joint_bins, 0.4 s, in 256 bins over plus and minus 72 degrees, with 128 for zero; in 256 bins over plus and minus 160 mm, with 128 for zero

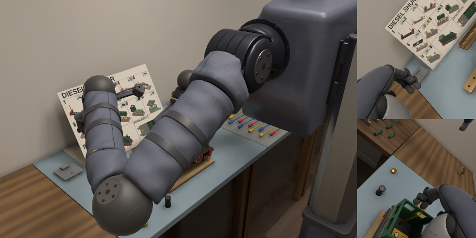R joints 51 23 -81 99 64 -53 -18, 401 61 148, 0 0 -100, 3 100 0, 77, tips 15 1 124, 24 93 126, 6 93 126, -10 41 60, -22 40 54. L joints -1 60 -4 128 52 -68 16, 437 300 262, 0 0 -100, -94 34 0, 60, tips 15 -9 124, 24 -84 125, 6 -84 125, -10 -40 66, -21 -39 60. Torso joints 819. Base. Camera -257 766 774, 58 -66 -48, -75 -66 0

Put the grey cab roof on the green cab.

132 136 133 142 128 121 140 207 128 128 128 128 128 128 129 128 128 128 127 131 128 127 132 128 128 128 128 128 128 128 160 128 128 128 128 128 128 128 128 128 128 128 128 128 128 128 128 128 128 128
